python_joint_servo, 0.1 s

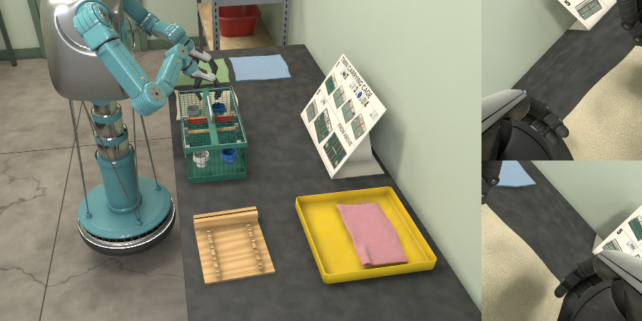R joints 36 29 -64 117 4 -90 65, 427 -102 880, 4 -5 -100, 100 1 3, 49, tips 15 15 124, 21 79 125, 4 79 125. L joints 35 27 -62 115 5 -85 62, 429 78 879, 4 0 -100, -100 8 -4, 48, tips 15 -15 124, 21 -78 125, 4 -79 125. Torso joints 364. Base. Camera 296 -1829 1855, 12 79 -60, 99 -15 -1
right.servo_j([0.632, 0.499, -1.120, 2.039, 0.073, -1.563, 1.134])
right.gripper.move(0.049)
right.move_thumb(0.015, 0.015, 0.124)
right.move_index(0.021, 0.079, 0.125)
right.move_middle(0.004, 0.079, 0.125)
left.servo_j([0.608, 0.463, -1.088, 2.014, 0.089, -1.485, 1.076])
left.gripper.move(0.048)
left.move_thumb(0.015, -0.015, 0.124)
left.move_index(0.021, -0.078, 0.125)
left.move_middle(0.004, -0.079, 0.125)
torso.move(0.364)
base.move(0.000, 0.000, 0.000)

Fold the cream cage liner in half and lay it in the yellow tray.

right.servo_j([0.598, 0.492, -1.137, 1.962, 0.043, -1.483, 1.146])
right.move_middle(0.005, 0.079, 0.125)
left.servo_j([0.590, 0.463, -1.119, 1.939, 0.064, -1.406, 1.099])
left.gripper.move(0.049)
left.move_thumb(0.016, -0.015, 0.124)
left.move_index(0.021, -0.078, 0.126)
